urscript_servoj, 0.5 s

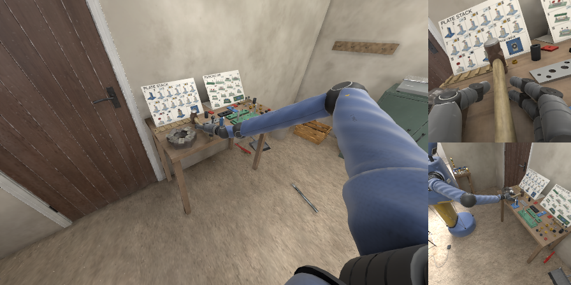R joints 97 43 -128 101 13 -31 -148, 1014 -145 840, 87 39 -30, 27 -89 -36, 38, tips 0 -30 176, 15 30 178, -15 30 178. Torso joints 553. Base. Head -14 38. Camera 140 -27 1381, 76 -19 -62, -24 -97 0
servoj([1.6930, 0.7433, -2.2256, 1.7541, 0.2308, -0.5367, -2.5825])
rq_move(192)
set_thumb([0.000, -0.030, 0.176])
set_index([0.015, 0.030, 0.178])
set_middle([-0.015, 0.030, 0.178])
set_torso([0.553])
set_base([0.000, 0.000, 0.0000])
set_head([-0.2434, 0.6634])

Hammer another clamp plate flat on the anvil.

rq_move(219)
set_thumb([0.000, -0.021, 0.176])
set_index([0.015, 0.022, 0.178])
set_middle([-0.015, 0.021, 0.178])
